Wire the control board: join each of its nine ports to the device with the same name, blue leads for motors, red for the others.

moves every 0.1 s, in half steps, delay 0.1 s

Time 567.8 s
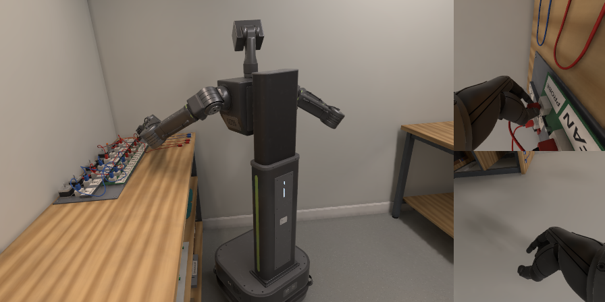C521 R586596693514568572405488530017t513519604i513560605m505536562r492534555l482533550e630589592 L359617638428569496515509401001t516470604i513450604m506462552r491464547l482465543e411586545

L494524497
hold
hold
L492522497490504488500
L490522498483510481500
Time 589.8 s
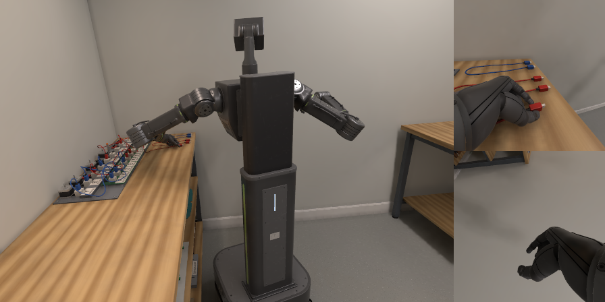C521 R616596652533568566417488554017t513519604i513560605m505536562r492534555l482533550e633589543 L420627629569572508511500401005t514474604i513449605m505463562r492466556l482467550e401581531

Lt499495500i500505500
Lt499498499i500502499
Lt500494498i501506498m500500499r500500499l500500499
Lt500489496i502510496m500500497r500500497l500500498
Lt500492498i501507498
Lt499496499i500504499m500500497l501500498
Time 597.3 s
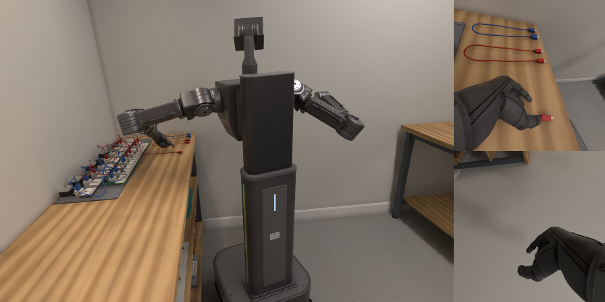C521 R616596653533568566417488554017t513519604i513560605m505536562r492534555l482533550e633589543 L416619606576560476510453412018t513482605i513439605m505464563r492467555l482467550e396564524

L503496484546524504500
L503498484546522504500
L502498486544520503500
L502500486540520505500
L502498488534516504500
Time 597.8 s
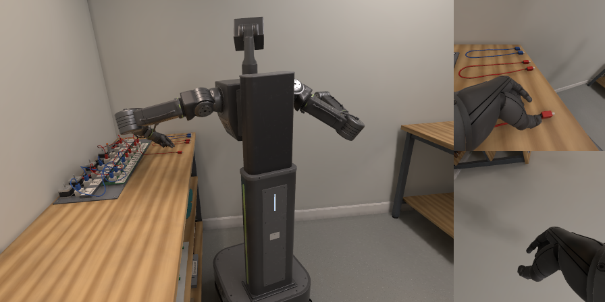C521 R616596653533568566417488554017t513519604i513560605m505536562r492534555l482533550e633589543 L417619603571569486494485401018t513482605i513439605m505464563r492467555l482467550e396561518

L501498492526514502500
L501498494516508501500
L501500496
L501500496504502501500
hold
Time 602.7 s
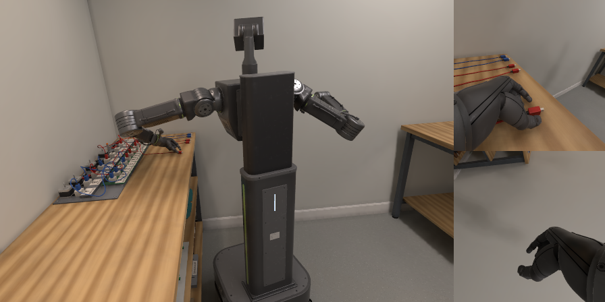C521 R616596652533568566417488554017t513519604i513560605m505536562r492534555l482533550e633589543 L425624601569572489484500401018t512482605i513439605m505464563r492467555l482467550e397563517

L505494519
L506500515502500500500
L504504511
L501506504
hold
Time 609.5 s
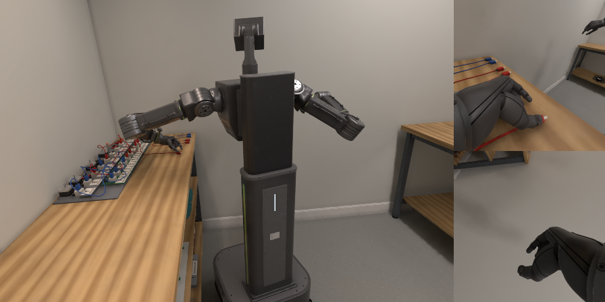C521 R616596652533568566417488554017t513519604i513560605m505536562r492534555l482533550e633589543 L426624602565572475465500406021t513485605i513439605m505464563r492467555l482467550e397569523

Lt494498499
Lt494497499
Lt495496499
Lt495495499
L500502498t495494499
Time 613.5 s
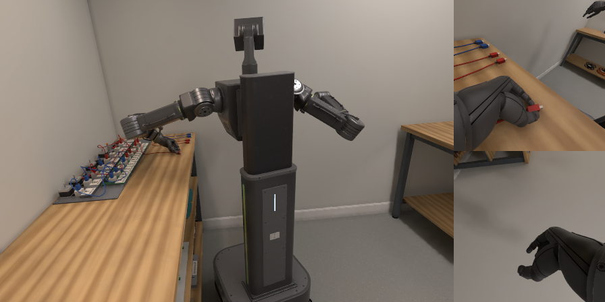C521 R616596653533568566417488554017t513519604i513560605m505536562r492534555l482533550e633589543 L424627599557570457459479411004t513474604i513451606m505464563r492467555l482467550e397570527

Lt501495499i501505498m500500499
Lt501490497i501509496m500500497r500500498l500500498
L500498498t501488496i502511496
Lm500500497r500500497
Lm500500497l501500498
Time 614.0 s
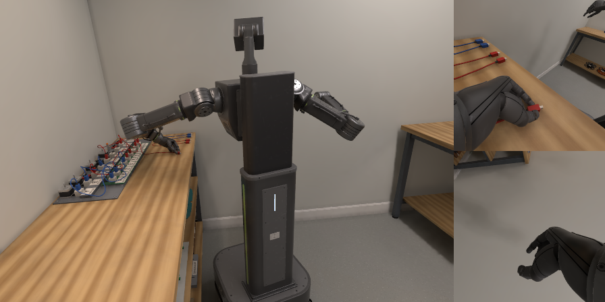C521 R616596653533568566417488554017t513519604i513560605m505536562r492534555l482533550e633589543 L424627599557570457459478411002t513472604i514452605m505464560r492467553l482467548e397570527

Lt500490497r500500498
Lm500500497r500500498l500500498
hold
Li502512496m500500497r500500498l500500498
hold
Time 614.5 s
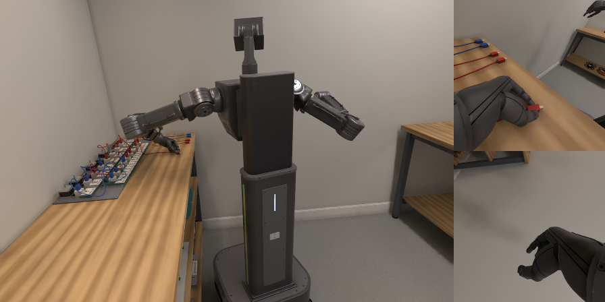C521 R616596653533568566417488554017t513519604i513560605m505536562r492534555l482533550e633589543 L424627599557570457459478411002t513472604i514452605m505464556r492467550l482467546e397570527

L500488500
L501466504502498500500t501490497m500499498r499499498l500499499
L504438513504492501500
L507410530508484499500
L511392542511476498500
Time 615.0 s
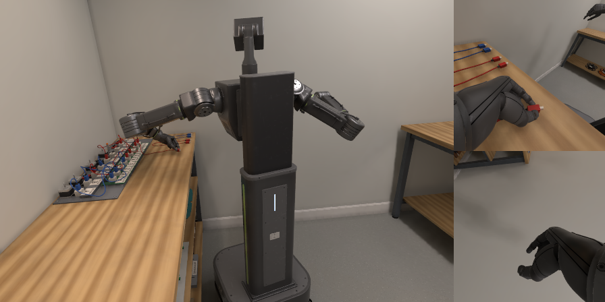C521 R616596653533568566417488554017t513519604i513560605m505536562r492534555l482533550e633589543 L424621600558571459461479410002t512472604i515453606m505463553r492466548l482466544e397568527

L513378555512470498500t502490497r500499499l500499499
L516378561515468496500
L517380570515468496500
L520390576515470496500
L521404583513472496500e498496538
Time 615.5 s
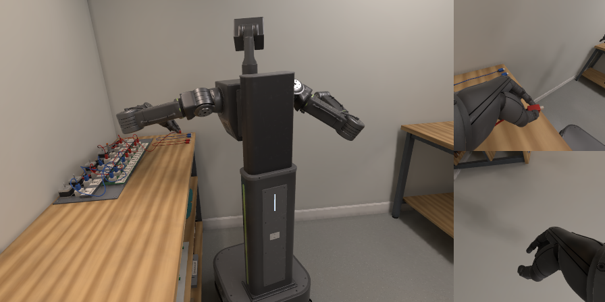C521 R616596652533568566417488554017t513519604i513560605m505536562r492534555l482533550e633589543 L427596614565573479482489402002t513472604i515453606m505463553r492465547l482465543e395562526

L522422589511474498500e499502553
L521438591511478498500
L523452591509482497500
L524458589508484499500
L524462589508484499500
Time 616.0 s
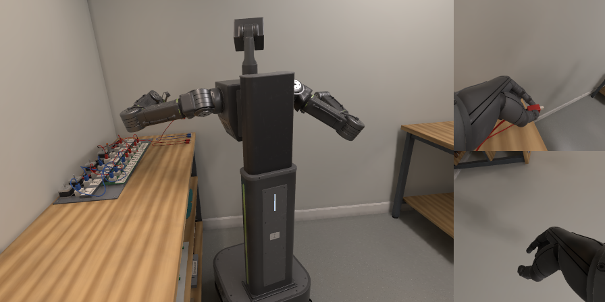C521 R616596653533568566417488554017t513519604i513560605m505536562r492534555l482533550e633589543 L432583632568573494496495400002t513472604i515453606m505463553r492465547l482465543e396564539

L522464587508484499500
L521466583508486499500
L518472572506486499500
L515478555
L509486534
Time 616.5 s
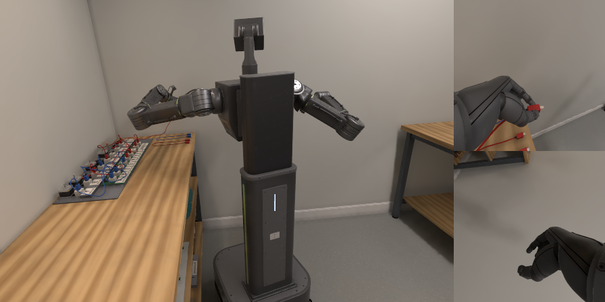C521 R616596653533568566417488554017t513519604i513560605m505536562r492534555l482533550e633589543 L436577649569572503505499400002t513472604i515453606m505463553r492465547l482465543e399565552

L506492515502496500500
L501496504
Lt503490497r500499500
hold
hold
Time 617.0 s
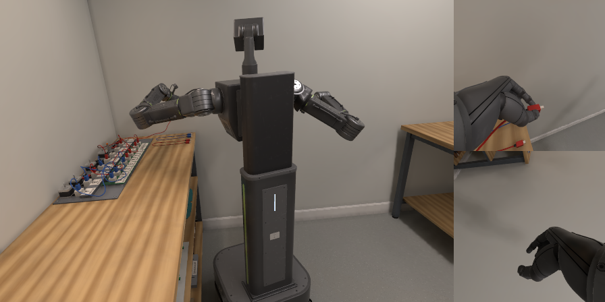C521 R616596653533568566417488554017t513519604i513560605m505536562r492534555l482533550e633589543 L436576651569572505507500400002t514473604i515453606m505463553r492464547l482465543e400565554

hold
hold
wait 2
L498520489488500500500
L495540481474500500500
L492562472459500501500
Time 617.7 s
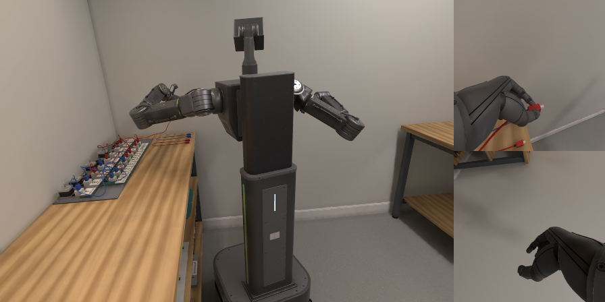C521 R616596653533568566417488554017t513519604i513560605m505536562r492534555l482533550e633589543 L436576651569572504507499400002t515473604i515453606m505463553r492464547l482465543e400565554

L491572466453500500500t500490497
L490578464449500502500
L490582462447502501500e505492517
L490582462447502501500e504480523
L489582460447502503500e504474525
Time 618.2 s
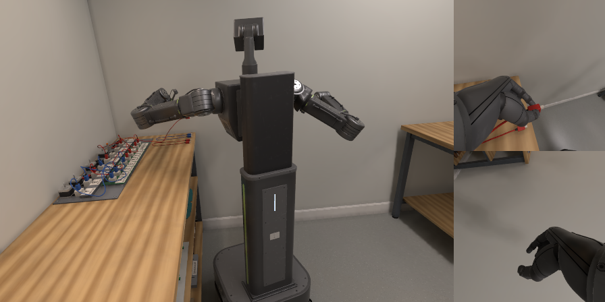C521 R616596653533568566417488554017t513519604i513560605m505536562r492534555l482533550e633589543 L434592644569569479507465406002t514473604i515453606m505463553r492464547l482465543e401564557

L486586449447500503500e501474516
L480588436447500503500e500476512
L476592415447500501500e494474497
L472592402449500502500e492474488
L473586404457500501500e492480488
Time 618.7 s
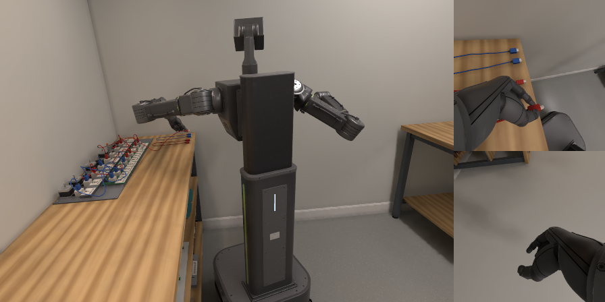C521 R616596653533568566417488554017t513519604i513560605m505536562r492534555l482533550e633589543 L432608633568559457507437423002t514473604i515453606m505463553r492464547l482465543e401560558

L479578417465500502500e495484493
L485566445e499490504
L493554468488502502500
L496536487
L499522494
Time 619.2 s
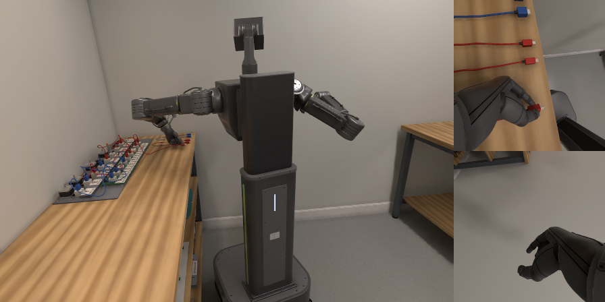C521 R616596653533568566417488554017t513519604i513560605m505536562r492534555l482533550e633589543 L428623618568549445507421439002t514473604i515453606m505463553r492464547l482465543e400557557

L500510498500500500500
hold
hold
hold
Lt500495499i500506498
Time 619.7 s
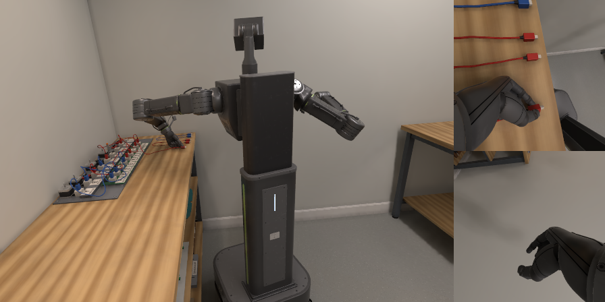C521 R616596653533568566417488554017t513519604i513560605m505536562r492534555l482533550e632589543 L427626618568548444507421440002t514473604i515453606m505463553r492464547l482465543e400558558

L500498500t500499500i500501500
Lt500501500i500499500
L500496500
hold
hold
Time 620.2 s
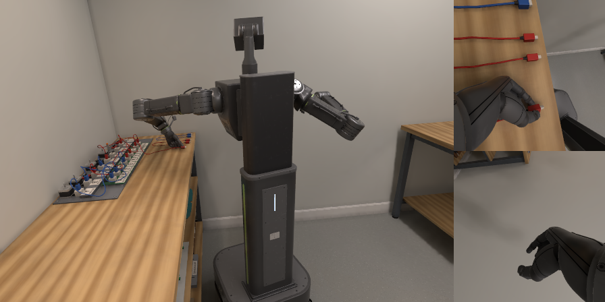C521 R616596653533568566417488554017t513519604i513560605m505536562r492534555l482533550e632589543 L427626618568548444507421440005t514474604i514451606m505463553r492464547l482465543e400558558

hold
hold
L500496500520500503500t500505500i500495500
L500494502541500507500t499512500i499486499m500500502r500502502l500500502
L499494506563500509500t499510500i499488499m500502506r500502505l500501503
L499494508573500510500t499504500i498490500m500501507r500501504l501502505
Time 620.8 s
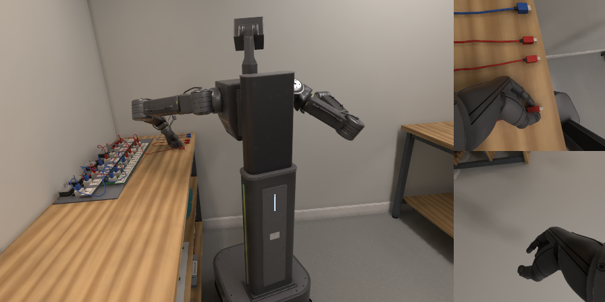C521 R616596653533568566417488554017t513519604i513560605m505536562r492534555l482533550e632589543 L427625619566556451509428431015t514482604i514446605m505463554r492466548l482465544e398558552

L498498512574500508500t499499501i498492501m500501506l500501503
L498498514566500507500i498493501m500499504r500500502l500500502
L498500514552498507500t500498500i499493501l500500501
L496500512538498504500i499493501r500500502l500500501
L498500510524498502500r500500502l500500501
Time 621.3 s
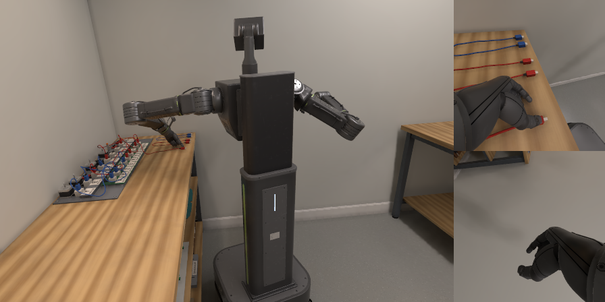C521 R616596653533568566417488554017t513519604i513560605m505536562r492534555l482533550e633589543 L427625622563575480511466407018t513482605i513439605m506463562r492466553l482467548e395559539

L499502506
L500502502506500501500i499498500r500500502l501501501
L500502500r500500501l501501501
Lt499501500i499500500
hold
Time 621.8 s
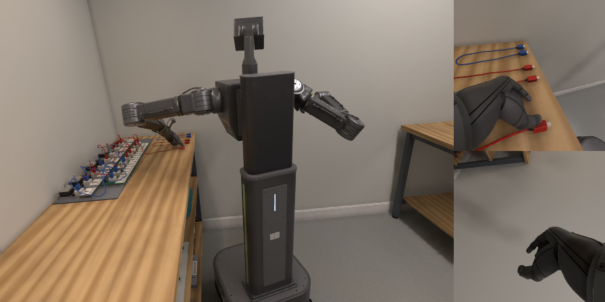C521 R616596653533568566417488554017t513519604i513560605m505536562r492534555l482533550e633589543 L427625624562577487512474404019t513481604i512437605m506463562r492466555l482467550e395559538

hold
L501496496506500501500t499496500i500505500
L501492496514500502500i500506500
L501488494524500502500t499496500i501506500
L501484492528500503500t500496500i501506500
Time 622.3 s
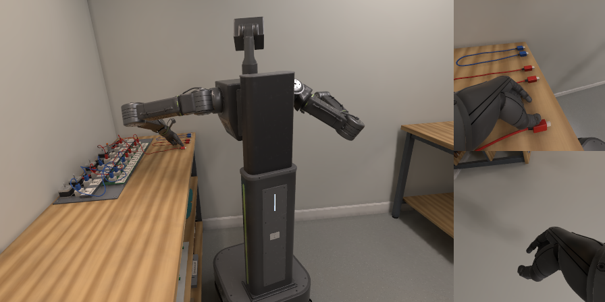C521 R616596653533568566417488554017t513519604i513560605m505536562r492534555l482533550e633589543 L427625624561578490512478403014t513478604i512441606m506463562r492466555l482467550e395559536

L503484484530500503500i500505500
L504488474532500503500t501496499i501506498
L505492460532500503500t502483495i503518494m500500498r500500498l500500498
L508496451532500503500t499500500i500502500m500500501r499500500l500500501
L509500447530500503500t500493498i501507498m500500499r500500499l500500499
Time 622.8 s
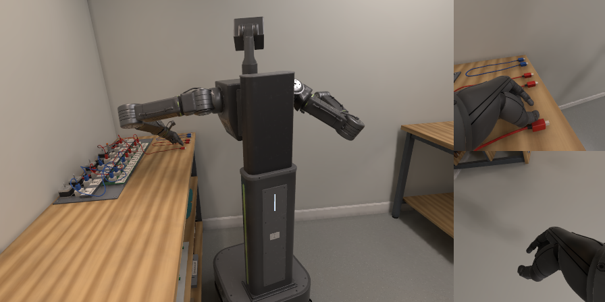C521 R616596653533568566417488554017t513519604i513560605m505536562r492534555l482533550e633589543 L427623621560580505512496401000t514471603i514453603m506463561r492466555l482467549e395558528

L508502451526500502500t499507502i498491502m500500501r500500501l500500501
L507504459522500502500i499493502
L503504468518500503500
L503504480
L502502488506500501500
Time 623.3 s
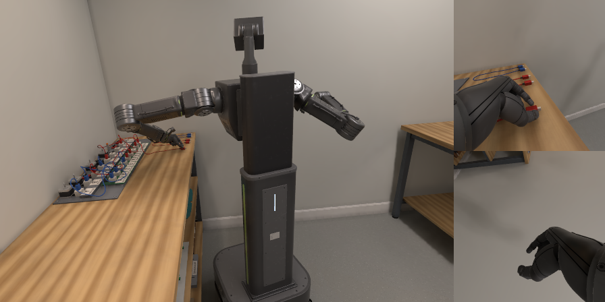C521 R616596652533568566417488554017t513519604i513560605m505536562r492534555l482533550e633589543 L428623612558579520512515402006t513474604i513448605m506463562r492466555l482467550e396557517

hold
hold
L500500498
hold
hold
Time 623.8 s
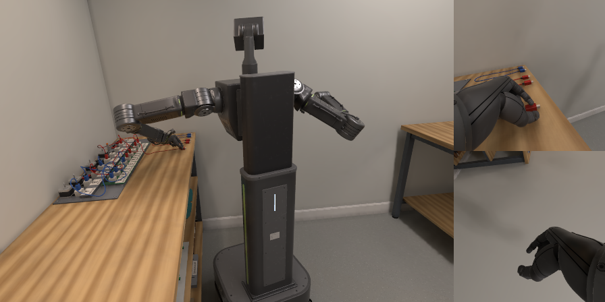C521 R616596653533568566417488554017t513519604i513560605m505536562r492534555l482533550e633589543 L429623611558579521512517402006t513474604i513448605m506463562r492466555l482467550e396557516

hold
L498502500
L496504499
L496506499
L496506499
hold
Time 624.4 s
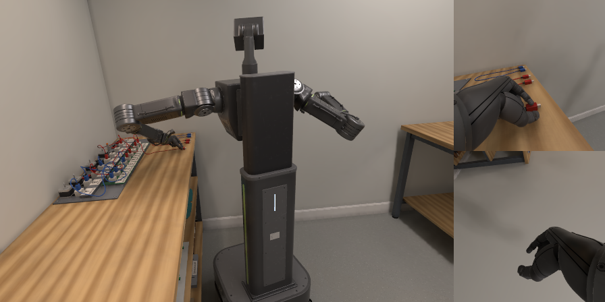C521 R616596652533568566417488554017t513519604i513560605m505536562r492534555l482533550e633589543 L428624611558579521512517402006t513474604i513448605m506463562r492466555l482467550e396557516

hold
L498502502i499499500
L497502506
L498502510
L498502510i499498500
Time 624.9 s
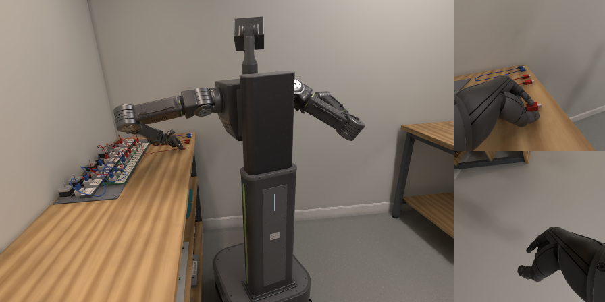C521 R616596652533568566417488554017t513519604i513560605m505536562r492534555l482533550e633589543 L428624612558579521512517402006t513474604i513448605m506463562r492466555l482467550e396558517

L498502512
L498502512
L498502512i499497501
L498502510
L499504508i499500500
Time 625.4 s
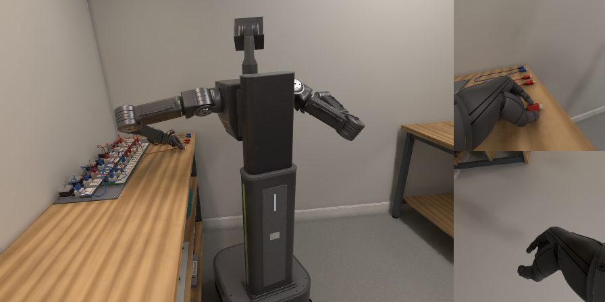C521 R616596653533568566417488554017t513519604i513560605m505536562r492534555l482533550e633589543 L427625614558579521512517402007t513474604i513446605m506463562r492466555l482467550e396559518

Li500501500
L502504502
L500504500i500501499
L500504498i500502499
hold
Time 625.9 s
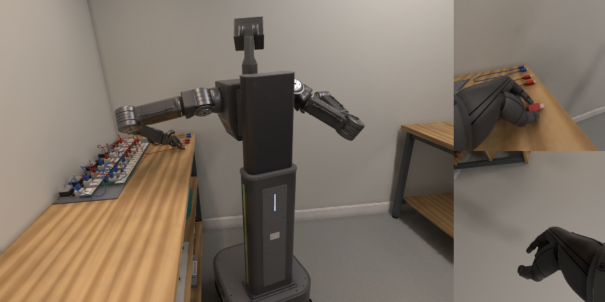C521 R616596653533568566417488554017t513519604i513560605m505536562r492534555l482533550e633589543 L427625615558579521512517402007t513474604i513446605m506463562r492466555l482467550e396560520

hold
hold
Lt500494500
hold
hold
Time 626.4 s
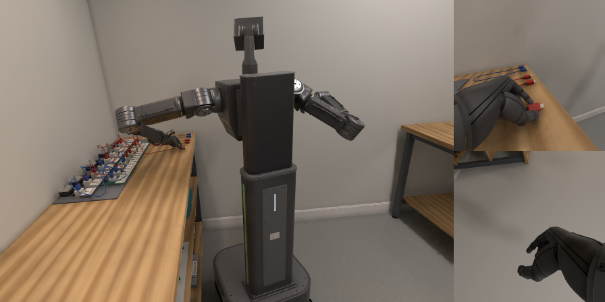C521 R616596653533568566417488554017t513519604i513560605m505536562r492534555l482533550e633589543 L427626615558579521512517402003t513470604i513447605m506463562r492466555l482467550e396560520

hold
Lt500498500
Lt500497500i500502500
Lt500496500
Lt499495499
hold
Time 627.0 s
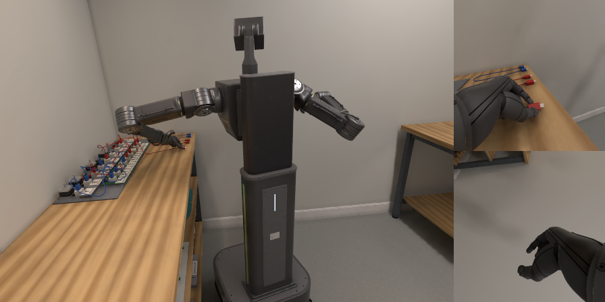C521 R616596652533568566417488554017t513519604i513560605m505536562r492534555l482533550e633589543 L427626615558579521512517402001t513468605i513445606m506463562r492466555l482467550e396560520

hold
L502504500504500501500
L500506502506500501500
L499508504502500500500
L499508506494500499500t498501499
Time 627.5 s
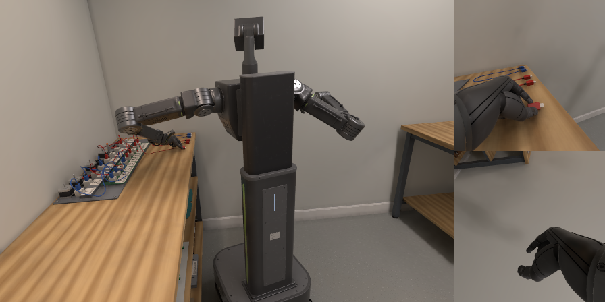C521 R616596652533568566417488554017t513519604i513560605m505536562r492534555l482533550e633589543 L427626615558578522512518402000t513467605i512445606m506463562r492466555l482467550e396560519

L501508508484500497500t497502499
L500508510478500498500t496503499
L499506508476500498500
L497504504480500499500t497499500
L498502502486500500500t497497500
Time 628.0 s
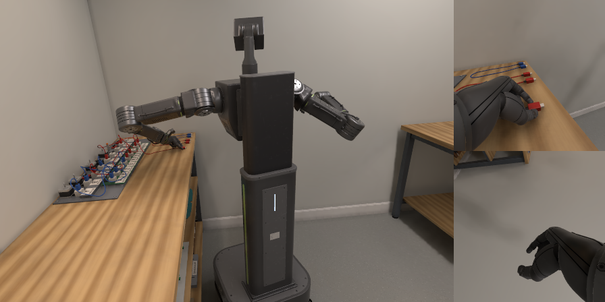C521 R616596652533568566417488554017t513519604i513560605m505536562r492534555l482533550e633589543 L427627617559579513512508401003t512470604i513446606m506463562r492466555l482467550e395559524

Lt497494500
L500502500496500499500t497492499
L500502500498500500500t497490498
Lt497490497
hold
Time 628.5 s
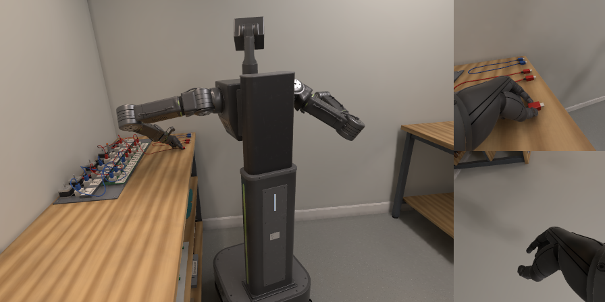C521 R616596652533568566417488554017t513519604i513560605m505536562r492534555l482533550e633589543 L427627617560580509512502401001t512467605i512445606m506463562r492466555l482467550e395559525

Lt497492496
L500500500t497493496
Lt496495495
hold
Lt498496497
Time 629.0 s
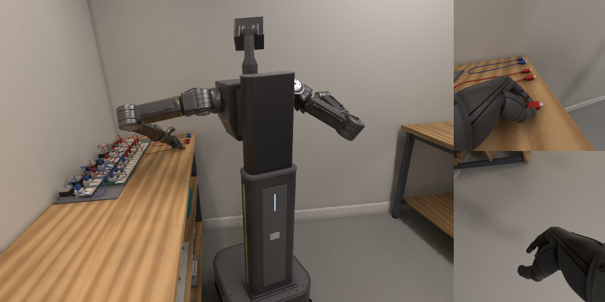C521 R616596652533568566417488554017t513519604i513560605m505536562r492534555l482533550e633589543 L427627617560580509512502401000t510466603i512444606m506463562r492466555l482467550e395559525

Lt500495499
Lt502498501i501504499
Lt504502501i501508498
L500500500t504498499i502513496m500500497r500500498l500500498
Lt503494498l501500498
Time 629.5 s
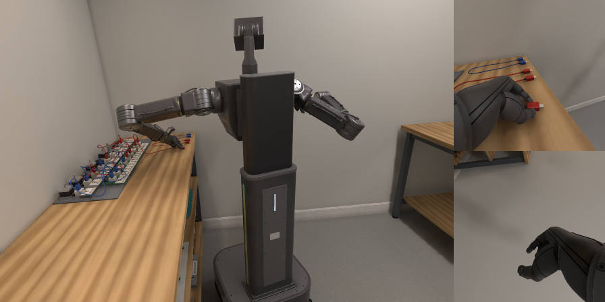C521 R616596652533568566417488554017t513519604i513560605m505536562r492534555l482533550e633589543 L427627617560580509512502401001t510468603i513444606m506463562r492466555l482467550e395559525

Lt501491497i501509498r500500497
Lm500500497l501499498
L500498500i501508498r500500498
Lt500490497m500500497r500500498l500500498
L500498502
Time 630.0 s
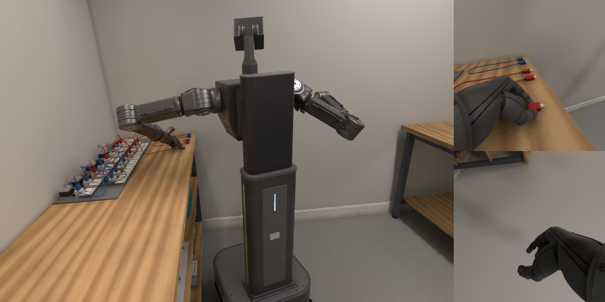C521 R616596653533568566417488554017t513519604i513560605m505536562r492534555l482533550e633589543 L427627617560580509512502401002t511470603i513447605m506463557r492466552l483467547e395559525

Lm500500498r500500498l500500498
L502498500
L502482500m500500498r500500498l500499498
L502460498
L500440498
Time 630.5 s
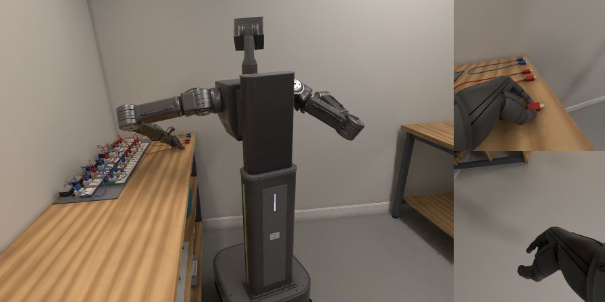C521 R616596653533568566417488554017t513519604i513560605m505536562r492534555l482533550e633589543 L427626617560580509512502401001t511469604i513447605m506463555r492467549l482466544e395559525

L500432498m500499499r500499499l500499499
L500446498
hold
hold
Lt500491497r500499499
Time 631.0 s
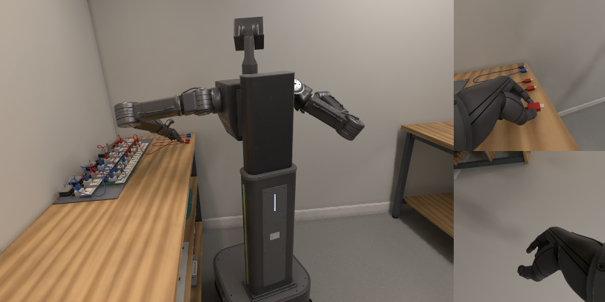C521 R616596652533568566417488554017t513519604i513560605m505536562r492534555l482533550e633589543 L427616617560580509512502401002t510469604i513447605m506462553r492466548l482465543e395555522

hold
L500498498
hold
hold
L486484498499500508500
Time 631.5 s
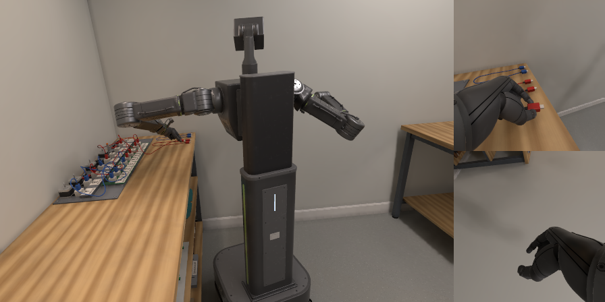C521 R616596653533568566417488554017t513519604i513560605m505536562r492534555l482533550e633589543 L427615617560580509512502401002t509469603i513447605m506462553r492465547l482465543e395555521

L468464497498500522500
L446442493498498536500
L432428493499498544500
L424422491500496551500
L420420491499496553500
